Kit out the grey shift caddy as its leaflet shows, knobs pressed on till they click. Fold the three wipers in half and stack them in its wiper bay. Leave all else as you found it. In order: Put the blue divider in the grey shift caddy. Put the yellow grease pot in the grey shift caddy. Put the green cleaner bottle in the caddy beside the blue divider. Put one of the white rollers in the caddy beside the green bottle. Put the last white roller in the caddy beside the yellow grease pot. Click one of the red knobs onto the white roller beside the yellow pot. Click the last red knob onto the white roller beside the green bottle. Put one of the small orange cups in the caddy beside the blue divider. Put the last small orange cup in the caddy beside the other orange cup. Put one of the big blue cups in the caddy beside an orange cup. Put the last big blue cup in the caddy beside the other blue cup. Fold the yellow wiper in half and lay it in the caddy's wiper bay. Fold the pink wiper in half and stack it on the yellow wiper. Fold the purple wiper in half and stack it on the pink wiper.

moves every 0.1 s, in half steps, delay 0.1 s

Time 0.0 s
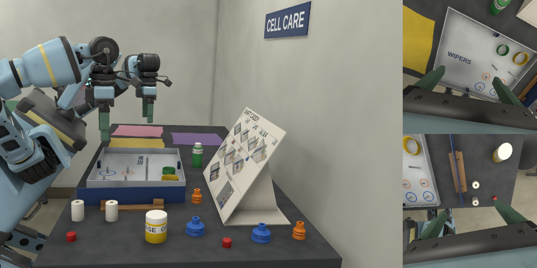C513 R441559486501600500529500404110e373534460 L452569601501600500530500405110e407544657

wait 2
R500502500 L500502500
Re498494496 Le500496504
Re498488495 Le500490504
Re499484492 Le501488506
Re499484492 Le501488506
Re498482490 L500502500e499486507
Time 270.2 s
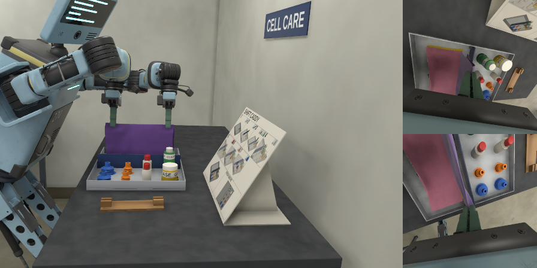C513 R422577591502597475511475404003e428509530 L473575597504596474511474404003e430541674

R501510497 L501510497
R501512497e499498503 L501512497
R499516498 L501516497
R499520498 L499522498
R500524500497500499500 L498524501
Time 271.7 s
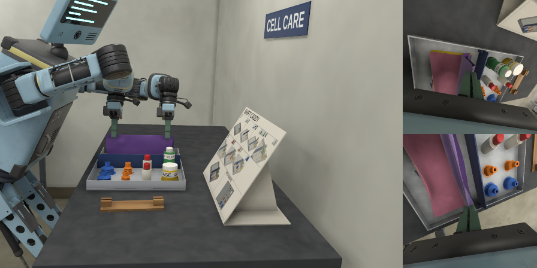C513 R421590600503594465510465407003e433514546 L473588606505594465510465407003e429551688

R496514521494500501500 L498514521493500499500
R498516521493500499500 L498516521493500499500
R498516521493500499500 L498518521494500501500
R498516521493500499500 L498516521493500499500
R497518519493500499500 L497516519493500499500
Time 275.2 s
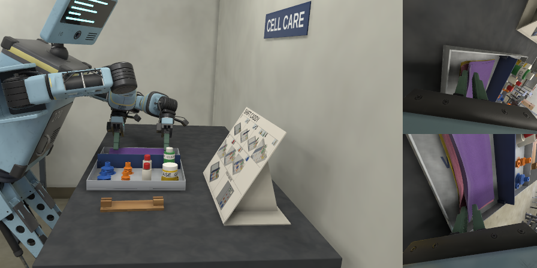C513 R419608618505582443509443418016e431529582 L470607625507582443509443419016e416570714

R501498502 L500498500
R499498503 L501498502
R500496504 L500496504
R499492507 L499492507
R498488510 L500488509
R499486512e501508502 L499486512
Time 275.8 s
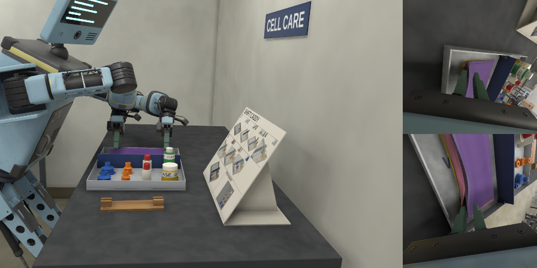C513 R419607619505582443509443418016e431529583 L470605626507582443509443419016e416570715

R499484512e502510499 L498484514
R499480513e501510502 L498480514
R500474515502500499500e499500503 L499474513502500499500
R498472514503498501500 L498474514504500500500
R499468512507498501500e497474497 L500466515507498501500
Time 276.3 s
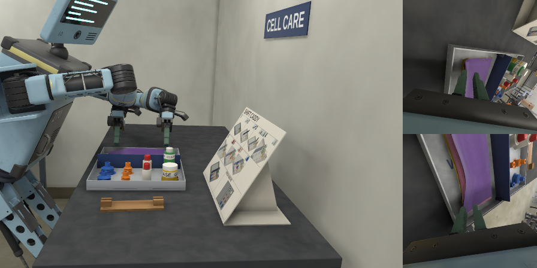C513 R418602623505582444509443418016e431530583 L470600629507582443509443418016e416567717

R500468509512498501500e498466490 L500466515510496502500
R501468506514496502500e502470479 L499466513513496501500
R502466505514496502500 L499468513516498502500
R503466503514496502516 L502466510514498502516
R503468501514496502500 L501470508515496504500
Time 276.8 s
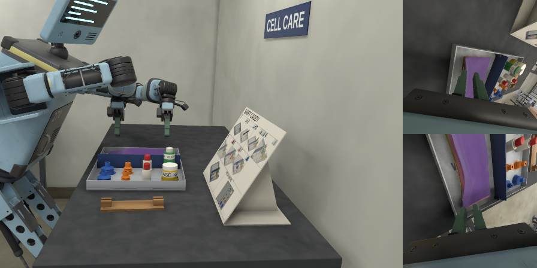C513 R418593625506588453512452413016e431523579 L470591633508588452511452413016e418559717

R503466501514496502525 L501466506514496502523
R502466499514496502500 L501466506516496502500
R502466499516496502519 L502466505517496503519
R504466498517496503500 L502464505517496503500
R505468498517496503519 L502466505517496503519
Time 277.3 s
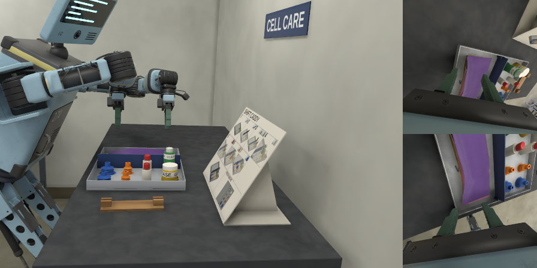C513 R419583626506594466516466408063e432518570 L470582635507594466516465408063e422550713

R505468496517496503500 L503468507517494503500
R503468497517496503519 L502470505517494503519
R504470498515496504500 L502470505517496503500
R504474498513496505514 L502474505514496502515
R504478498512496503500e500492470 L502478504512496503500
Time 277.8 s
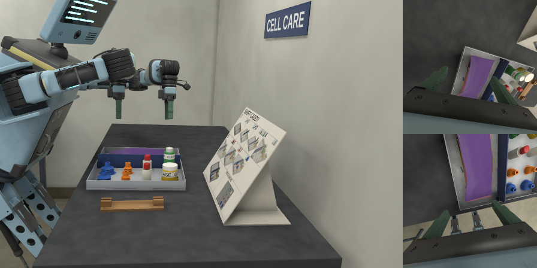C513 R420574625504598482521482404098e433516560 L471573637505598481522481404098e425541707

R504484498512496501500 L502482504512498503500
R501486497508498503500 L501484502510498502500
R501490497505498502500 L501488502
R500494500 L501494502503498501500
R501498502503500501500
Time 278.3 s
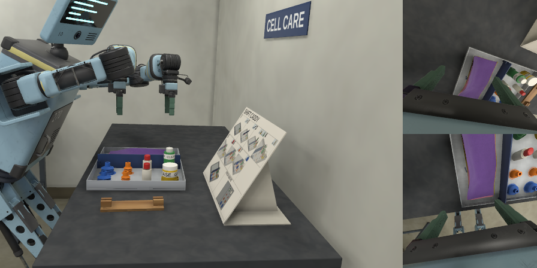C513 R421570624502600491524491403110e433515553 L471568637503599490525490404110e426537702

L500500500502500499500
hold
hold
hold
R502500499500498500500 L499500503500498500500
R504502498500494500500 L500500509500496500500
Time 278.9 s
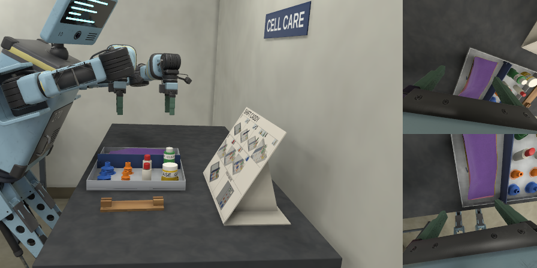C513 R421570624501600492524492403110e434515553 L471568638503600492525491404110e426536702

R507506497501490502500 L501500517501490502500
R510508498501484502496 L501500526501486502500
R514510498503478501500 L501500537503480501500
R518514496503474501500 L500500544503476503500e487486530
R518516496503474501497 L499500548503474503500e487482530
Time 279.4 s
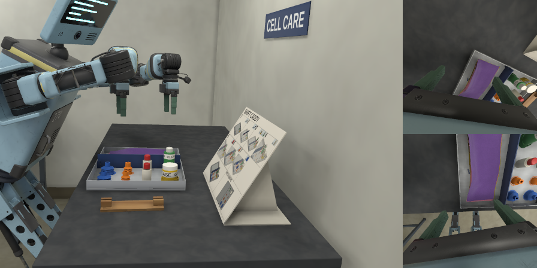C513 R424571624501600494536494407106e434518551 L471568643503600493536492407110e425536706

R520514496503472501495 L499500548503474503500
R520516496503472503500 L499502548503474503500
R520514496503472503500 L499500548505474502500e484488529
R520514496503472503500 L497500547505472502500
R520514496503472501495 L494500546503472503500
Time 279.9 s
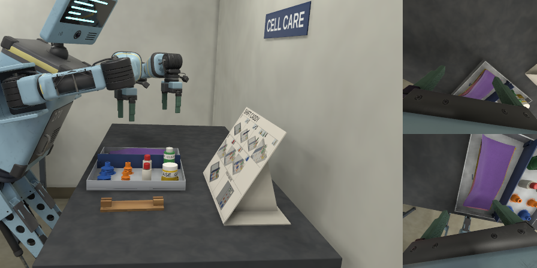C513 R429576622501600497560497420101e436523548 L471568657502600497558496418110e421533714

R518516496503472501500 L492500547503474503500
R518516496503472501500 L491498548503474501500e480492533
R518516496503472501500 L485500546503472501500e478490534
R517516495503472503495 L481500546501472502500e473496538
R518518496501472502500 L480498544500474500500
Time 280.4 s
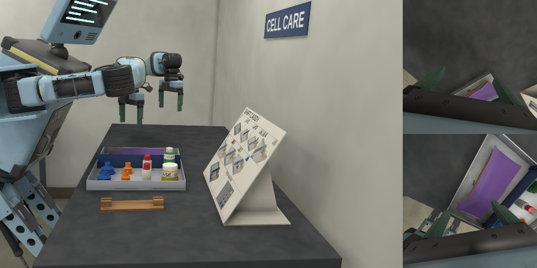C513 R434580621500600500579500439096e437529544 L468568669501600500577499436110e416532723

R519522498500472500500 L477500543500474500500
R519524498500472500500 L476502544500472500500
R518524496500472500496e501510497 L476500544500472500500
R516526497500472500500 L477500541500474500500
R516524497500472500500 L478500538501476502500
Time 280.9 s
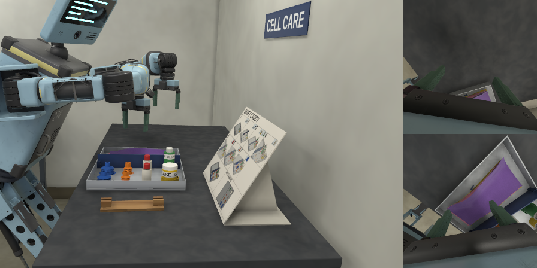C513 R439586620499600500593501462087e437533543 L462568682501600500591499459110e408532733

R519524498500472500500 L480500533501480502500
R519524498502472499496 L484500524500484500500
R516524497502472499500 L489500516500488500500
R516524497500472500500 L493500510
R516524497500472500500 L498500505500498500500
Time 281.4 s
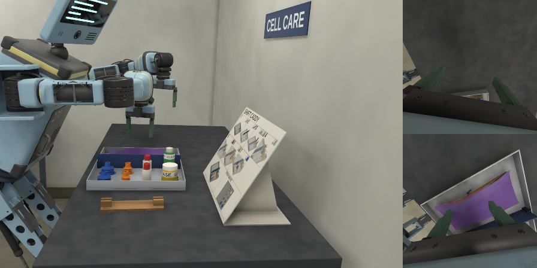C513 R444593619500600501599501489083e437538542 L457568690501600500597499476110e402533739

R514524498500474500497
R511520500499480498500
R506520499500486500500
R504524500
R504530500e501508502
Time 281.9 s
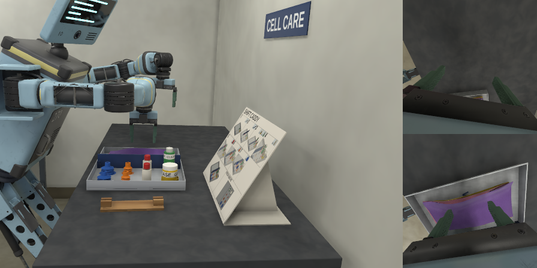C513 R447599619499600500599501510080e438541542 L457568690501600500597499476110e401533740

R503530503
R501526502
R499522503
R500520504
R499518507
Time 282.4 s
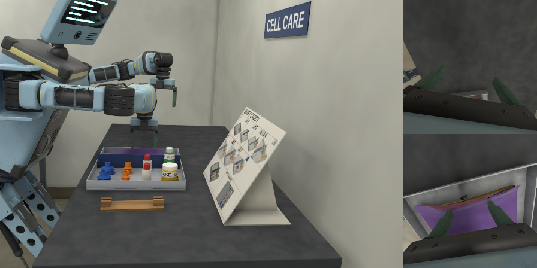C513 R448607619499600500599501511080e438545543 L457568690501600500597499476110e401533740

R499516507
R498514505
R500512504
hold
hold
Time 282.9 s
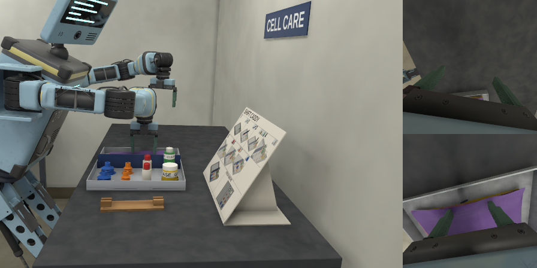C513 R447611621499600500599501511080e438547545 L457568690501600500597499476110e401533740

R500502500
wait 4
R500504500
R500506500
R500506500
R501504502
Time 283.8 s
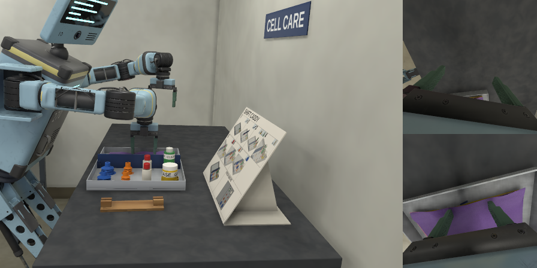C513 R447612621499600500599501510080e438548545 L457568690501600500597499476110e401533740

hold
R500502500
hold
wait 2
R500494500
R500486500
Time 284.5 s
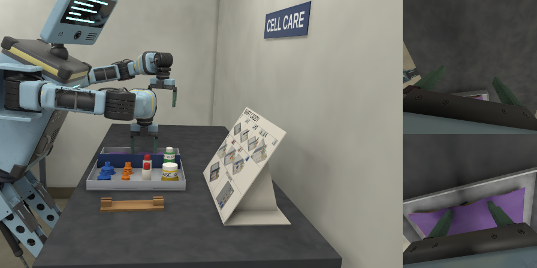C513 R447612621499600500599501511080e438548545 L457568690501600500597499476110e401533740

R500478500
R500472500
R501468502
R499466503
R498460505
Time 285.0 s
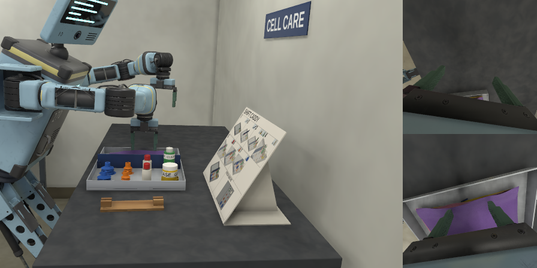C513 R448606621499600500599501510080e438545545 L457568690501600500597499476110e401533740

R498452510499500498507
R499442513e499462513
R498434516500500500516e498458516
R497430519e498462521
R496432521500498500508e497462523
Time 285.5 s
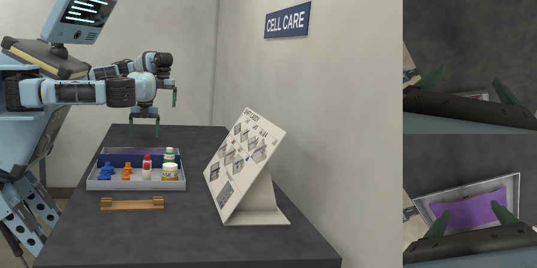C513 R447591624500600500599500510096e438537548 L457568690501600500597499476110e401533740

R498432521
R497436519500500500504
R498448514
R499458512
R501472508
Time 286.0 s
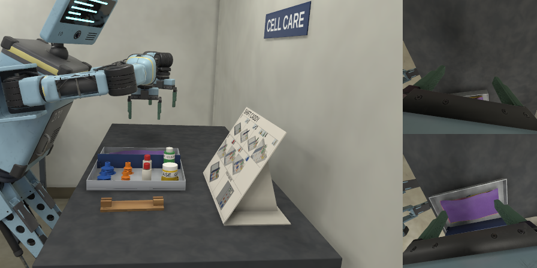C513 R446574629500600500599500511108e437528553 L457568690501600500597499476110e401533740

R500484504
hold
R501498502
hold
R500500500
